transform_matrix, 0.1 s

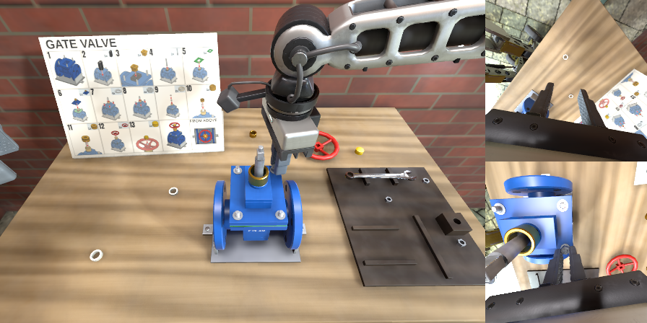R 390 -64 160, 0 0 -100, 98 19 0, 12. L 301 284 274, 0 0 -100, 87 50 0, 43. Base. Head 0 49. Camera 118 0 476, 66 0 -75, 0 -100 0
right matrix: -0.191 0.982 0.002 0.390 0.982 0.191 0.001 -0.064 0.000 0.002 -1.000 0.160; gripper: 0.012
left matrix: -0.497 0.868 0.001 0.301 0.868 0.497 0.000 0.284 0.000 0.001 -1.000 0.274; gripper: 0.043
base: 0.000 0.000 0.000
head: 0.000 0.849

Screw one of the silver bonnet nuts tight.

right matrix: 0.096 0.995 0.002 0.388 0.995 -0.096 0.000 -0.064 0.000 0.002 -1.000 0.160; gripper: 0.007
left matrix: -0.497 0.868 0.002 0.301 0.868 0.497 0.000 0.284 0.000 0.001 -1.000 0.274
